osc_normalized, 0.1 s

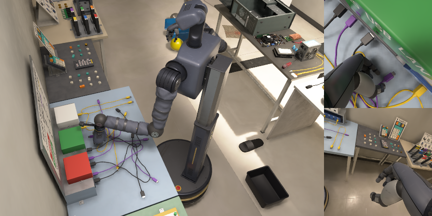R 367 -398 294, -9 18 -98, 90 43 0, 16, tips 15 25 125, 15 69 126, 7 43 74, -10 40 66, -22 39 60. L 441 427 24, 55 -40 -74, 43 -62 65, 12, tips 15 -27 124, 15 -67 125, 6 -43 72, -10 -41 64, -22 -39 59. Base. Camera -358 1142 1423, 30 -60 -74, -87 -49 5

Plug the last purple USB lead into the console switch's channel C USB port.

[0.000, 0.000, 0.000, 0.000, 0.000, 0.000, 0.68, 0.000, 0.000, 0.000, 0.000, 0.000, 0.000, 0.000, 0.000, 0.000, 0.000, 0.000, 0.000, 0.000, 0.000, 0.000, -0.009, -0.003, 0.026, 0.035, 0.040, 0.007, 0.70, 0.000, 0.000, 0.000, 0.000, 0.000, 0.000, 0.000, -0.003, 0.007, 0.000, 0.000, 0.000, 0.000, 0.000, 0.000, 0.000, 0.000, 0.000]
